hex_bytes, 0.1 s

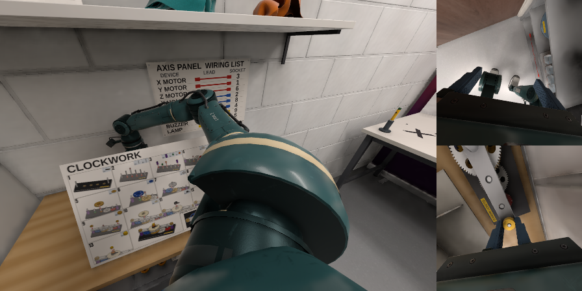R -325 452 484, 0 100 0, -21 0 98, 24. L -284 647 -115, -8 99 9, 18 -7 98, 110. Base. Head -72 34. Camera 1312, 0 57 82, 100 0 0

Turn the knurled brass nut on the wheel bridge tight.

8008008007FF7FDA9CFFF800800800800800800000800800800800800
